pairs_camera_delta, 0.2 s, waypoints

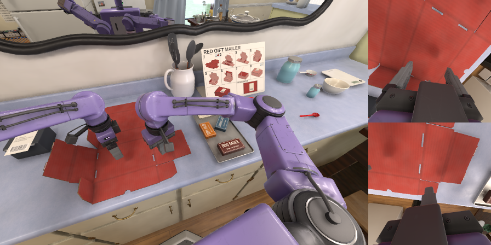R -82 101 530, -1 69 73, 78 -45 43, 0. L -269 97 555, 2 70 71, 56 59 -59, 84. Base. Camera 549, 0 -69 -72

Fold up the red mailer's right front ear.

R: position x=+34 y=+14 z=+3 rotation rx=+0.0 ry=+9.0 rz=+8.7 | L: position x=+0 y=+37 z=+39 rotation rx=+0.5 ry=+3.4 rz=+5.0
